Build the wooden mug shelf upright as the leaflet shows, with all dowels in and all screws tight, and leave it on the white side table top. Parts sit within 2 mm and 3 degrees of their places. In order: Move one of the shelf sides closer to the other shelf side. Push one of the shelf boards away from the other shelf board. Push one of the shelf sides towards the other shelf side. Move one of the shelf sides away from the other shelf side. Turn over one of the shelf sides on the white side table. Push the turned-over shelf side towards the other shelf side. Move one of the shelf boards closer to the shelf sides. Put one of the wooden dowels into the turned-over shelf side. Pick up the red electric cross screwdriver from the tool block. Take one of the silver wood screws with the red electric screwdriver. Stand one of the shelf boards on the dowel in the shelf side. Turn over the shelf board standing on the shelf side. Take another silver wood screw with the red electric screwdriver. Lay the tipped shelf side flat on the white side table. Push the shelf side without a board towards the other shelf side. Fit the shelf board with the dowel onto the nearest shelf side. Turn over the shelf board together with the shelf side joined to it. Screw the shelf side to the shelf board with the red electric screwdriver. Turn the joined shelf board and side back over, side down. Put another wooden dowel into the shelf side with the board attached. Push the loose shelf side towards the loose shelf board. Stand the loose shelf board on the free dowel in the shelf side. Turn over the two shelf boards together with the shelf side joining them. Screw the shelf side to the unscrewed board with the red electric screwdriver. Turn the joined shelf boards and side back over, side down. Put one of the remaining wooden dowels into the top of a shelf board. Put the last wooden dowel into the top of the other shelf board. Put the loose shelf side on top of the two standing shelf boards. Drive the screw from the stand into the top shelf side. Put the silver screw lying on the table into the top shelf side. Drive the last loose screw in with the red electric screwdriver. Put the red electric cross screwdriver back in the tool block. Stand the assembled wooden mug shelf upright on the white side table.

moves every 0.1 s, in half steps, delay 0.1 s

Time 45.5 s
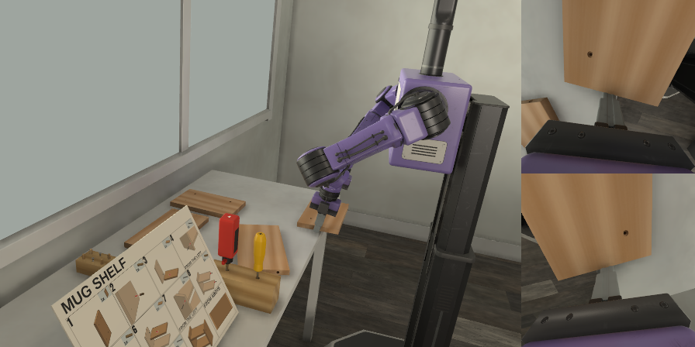C520 R584673654484598508407483533000e640569698 L561673588483599504593517467000e543588513

hold
L506500515504502499500
hold
R498500486 L505500509
R500500494 L501500502
R502498501 L499498496
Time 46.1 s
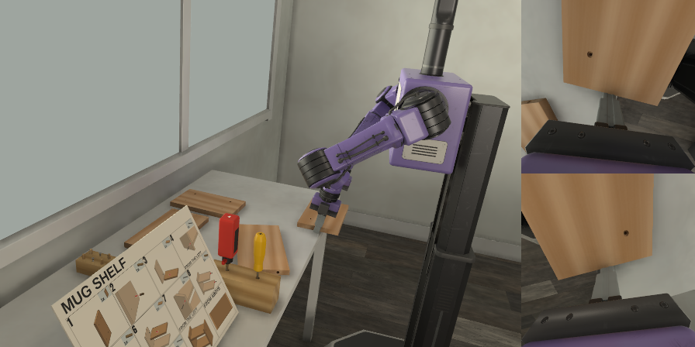C520 R584673654484598508407482533000e640569698 L561673588483598504593517467000e543588513

R504496507 L497494490
R506478513 L496478485
R506452515 L494452481
R506444513 L494444485
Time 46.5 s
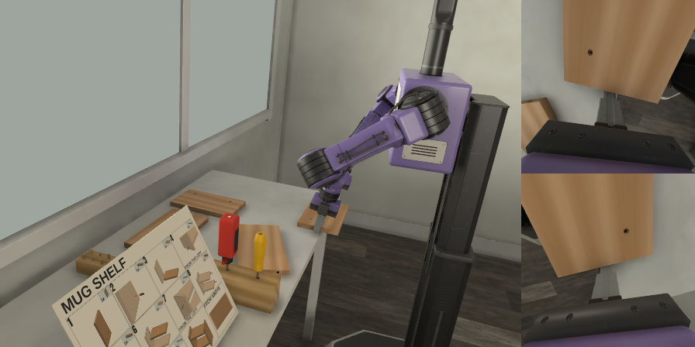C520 R585672654483598506407482533000e642568699 L561672587484598506593517467000e542588511

R504458507 L497458490
hold
hold
hold
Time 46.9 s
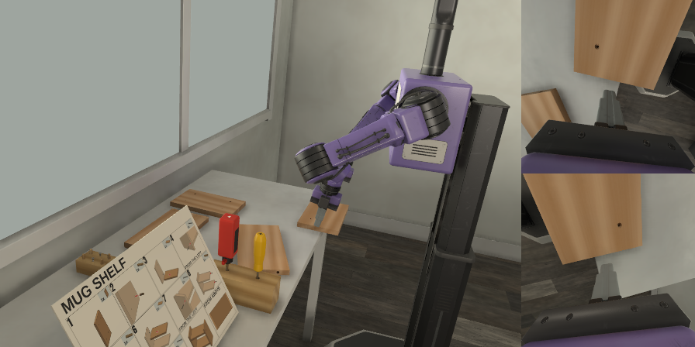C520 R585665656483598506407482533000e645563700 L560665585484598506593517467000e540583508

hold
R478462496499500496500 L473476493496510501540
R454428492497498490500 L446456486493522504540
R424406489496496485500e463502502 L415450479489534505540e475442470
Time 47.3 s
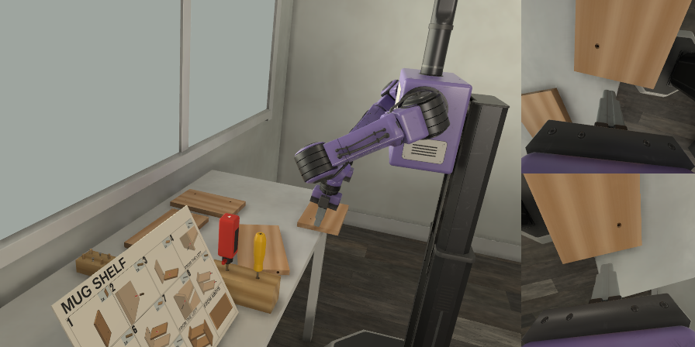C520 R585664656484598506407483533000e645563700 L560664585484599506592517466000e540583508

R403406482494492479500 L398462471487542506540
R392410479493492477500 L387472470485546506540
R392416479493492477500 L383476469485548506520
R423438485495494483500 L383478469483550507500
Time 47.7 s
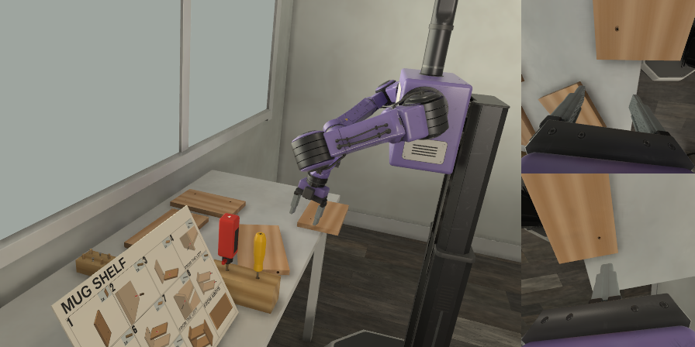C520 R571649654493600503405492530000e637563700 L545657581481598503582517446080e536574503

R457464489 L385480468483550507500
R486486496 L385478468485548506500e493458481
L387478468485548506500e495466483
L385478468485548506500
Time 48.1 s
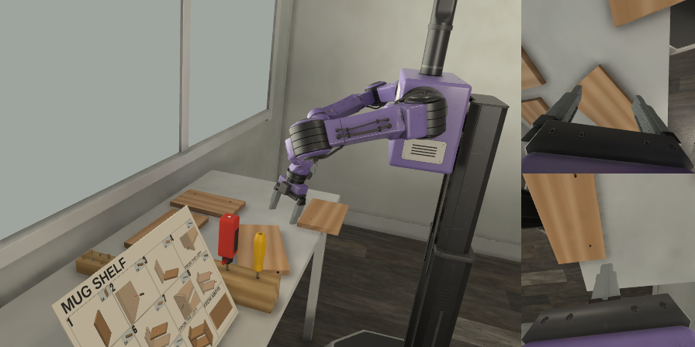C520 R561642652501600500404500528000e627565699 L526654576478598500564514424090e534565500

L383480469485548506500
L383480469485548506500
L383480471486548508500
L383484469484550509500
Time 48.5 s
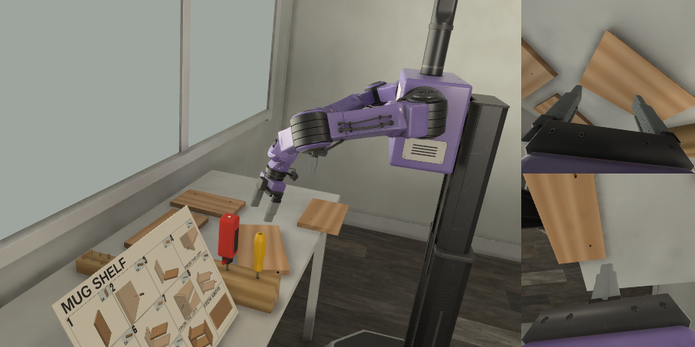C520 R561641652501600500404500528000e627564699 L508651571475597498541509409090e533560498

L387496470486548508500
L404530476487540506500
L428560481491530505500
L457560487495520504500
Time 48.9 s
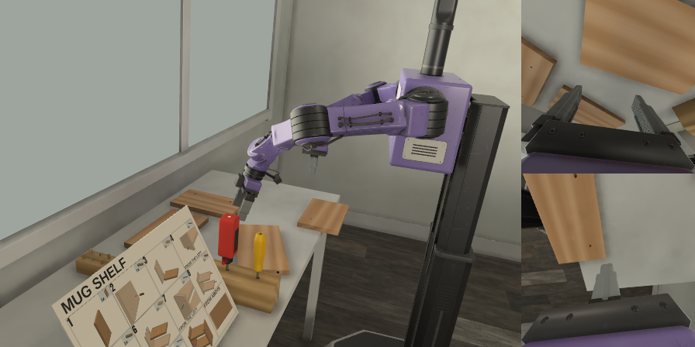C520 R562641652500600500404500528000e627564699 L490650567471596498515502401090e532557499

L479538493497510503500
Le502516501
hold
hold
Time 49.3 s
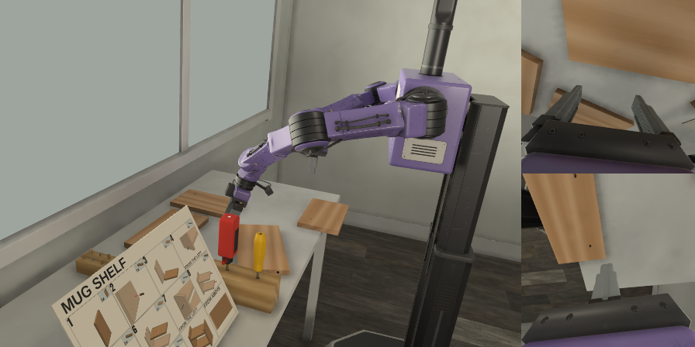C520 R561642652501600500404500528000e627565699 L484658565469595498507500400090e533562502

hold
hold
hold
L502528501
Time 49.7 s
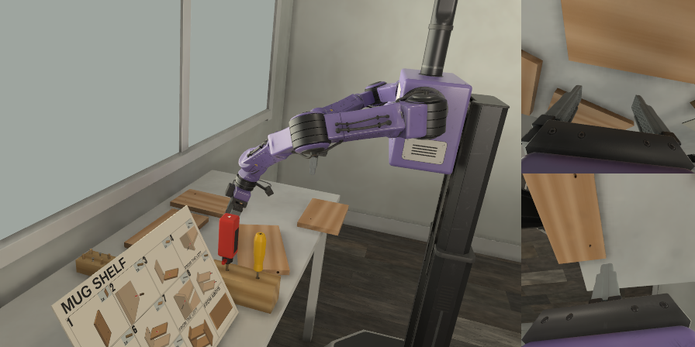C520 R561642652501600500404500528000e627565699 L484658565469595498507500400090e533562502

L504554501
L506574500
L508572500502500499500
L515554496
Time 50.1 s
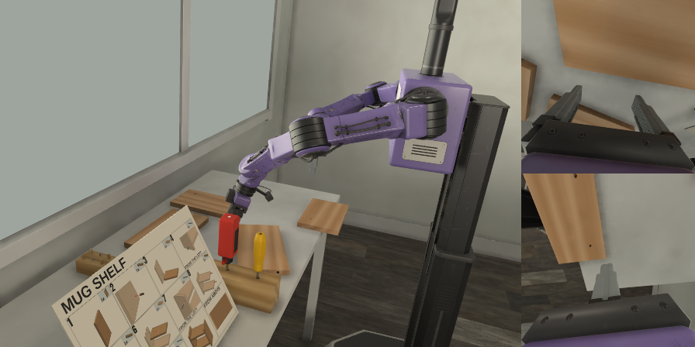C520 R562641652500600500404500528000e627565699 L485664565469595497507500400090e533566504

L525534493
L537516491500504500500
L545506491500508500500
L558502492500512500500
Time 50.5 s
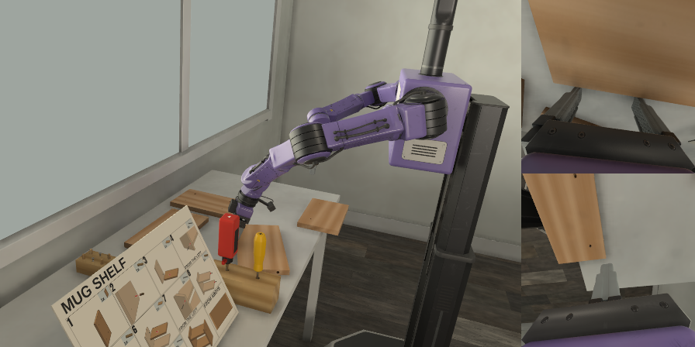C520 R561642652500600500404500528000e627565699 L488671564469595498507500400090e534570504

L568502489500514500500
L574502489499516498500e504494463
L578502488499518498500
L578502488499518498500
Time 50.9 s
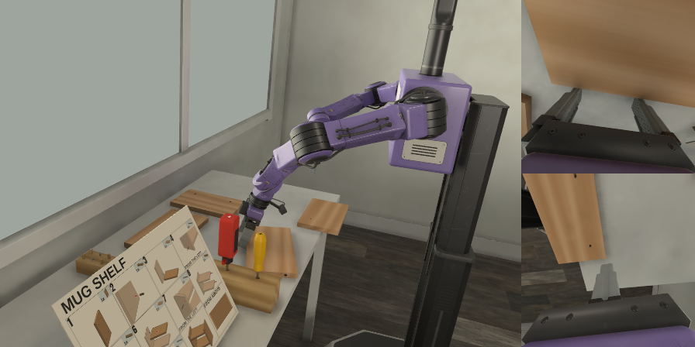C520 R561642652501600500404500528000e627565699 L497672563469595500499500400090e534568499

L578502488500516500500
L574502489500514500500
L566502490500512500500
L546502493499510498500
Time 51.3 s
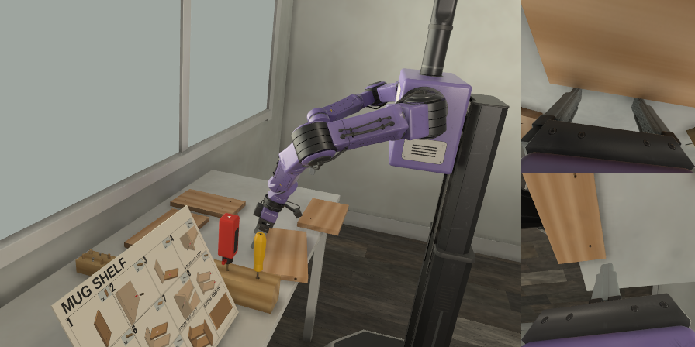C520 R561642652501600500404500528000e627565699 L509671561469595503490500401090e535567494

hold
L510502499499502498500
hold
hold
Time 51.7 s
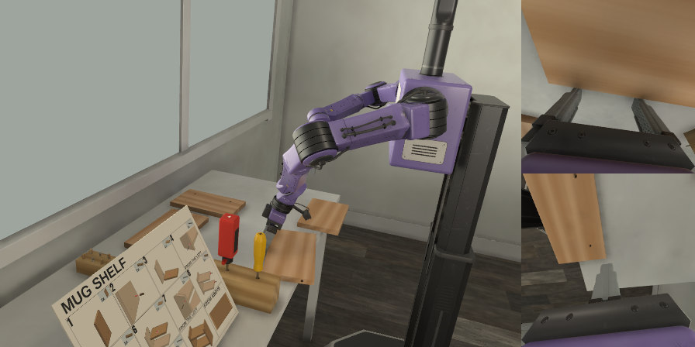C520 R562642652500600500404500528000e627565699 L515672561469595505486500401090e535566493

hold
L516502498500502500500
L527502494500506500500
L540502493500508500500e506504484
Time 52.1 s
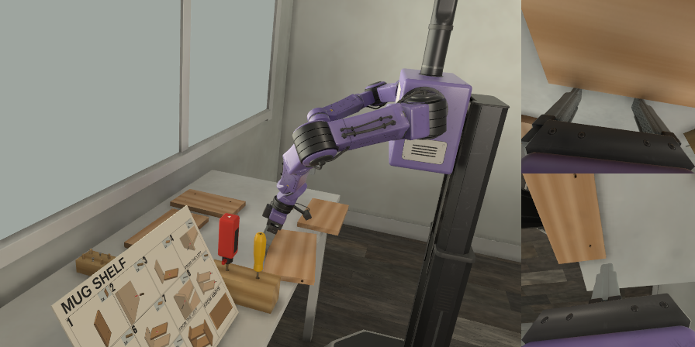C520 R561642652501600500404500528000e627565699 L516672560469595505485500401090e535566493

L541502492500508500500
L540500493502508499500
L536500494502506499500
L526500497
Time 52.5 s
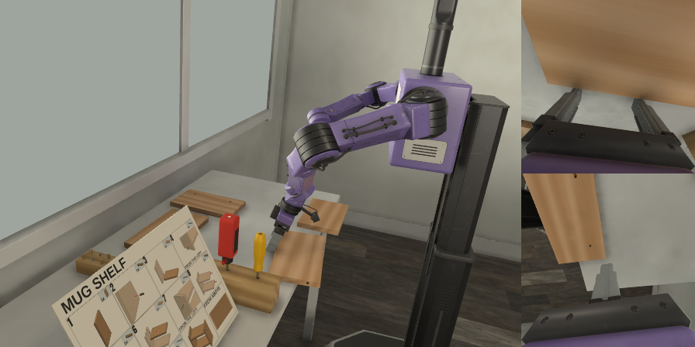C520 R562642652500600500404500528000e627564699 L522672559470595506480500402090e536567491

L514500498500502500500
hold
hold
hold
L494470502499500498500
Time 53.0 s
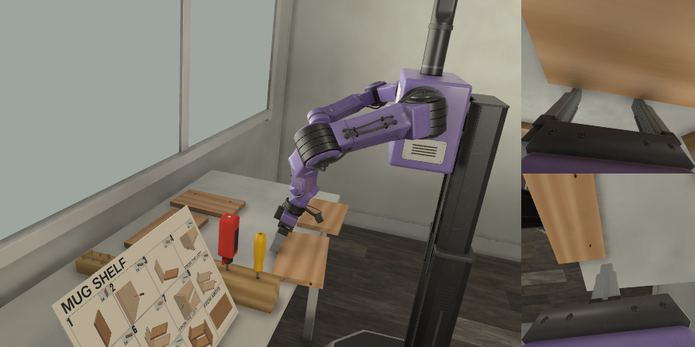C520 R561642652501600500404500528000e627564699 L524672559469595507479500402090e536567490

L487436504
L483404507
L489398505e499442473
L495424504
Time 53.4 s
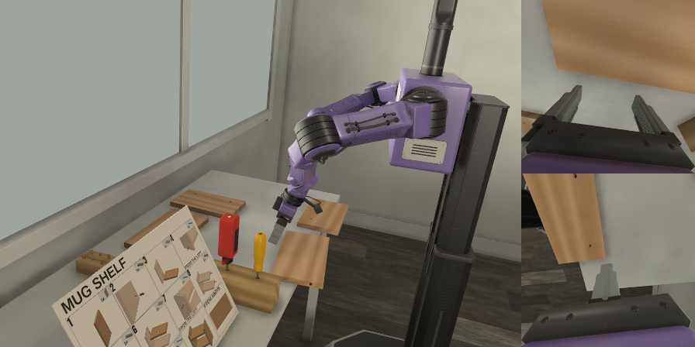C520 R561642652501600500404500528000e627564699 L522662560470595507478500402090e536561488

hold
hold
hold
hold
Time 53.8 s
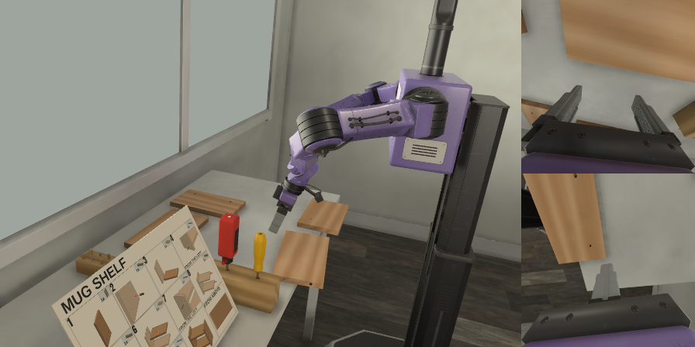C520 R562641652500600500404500528000e627565699 L522655560470595507479500402090e536556486

hold
B504500495
B516500481
R498500501 L499500502 B531499462
R493502504 B543498448
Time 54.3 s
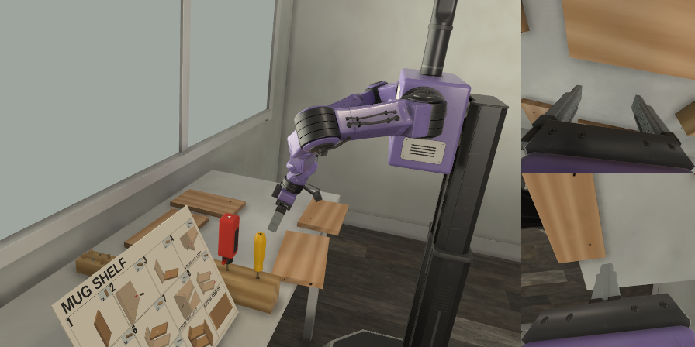C520 R562641654500600501405500530000e628565700 L520654562470595508477500403090e532556489

R492504507 L492504507497502499500 B547498443
L496502506 B544498448
R504498500 B534499459
B519499478
